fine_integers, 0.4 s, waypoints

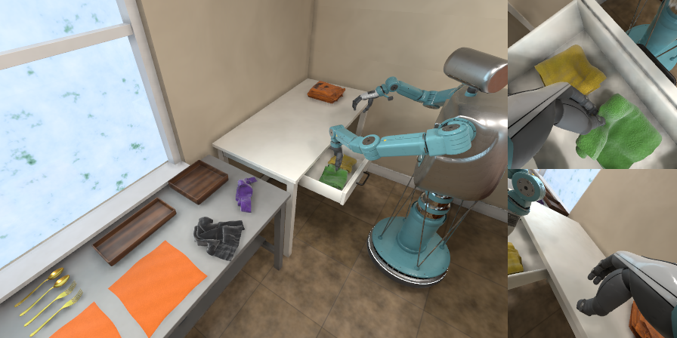R 564 -238 941, 22 11 -97, 87 43 25, 44, tips 15 18 125, 21 76 125, 4 77 125. L 517 142 743, -19 65 -74, 0 75 66, 0, tips 23 -40 124, 21 -58 126, 4 -51 123. Base. Camera 147 1337 1759, 49 -58 -65, -79 -61 -4
56390,-23799,94117,15830,25386,3134,4384,1495,1772,12451,2105,7613,12528,395,7698,12532,51728,14229,74296,1033,-27737,-10537,0,2326,-4022,12426,2132,-5787,12561,442,-5057,12300,0,0,0

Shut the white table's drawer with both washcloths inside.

56391,-23812,94111,15831,25386,3133,4347,1484,1799,12450,2110,7638,12527,394,7688,12533,51717,14258,72814,799,-28352,-9627,13,2095,-7828,10272,1953,-3021,11208,434,-4317,11850,17,-1,0
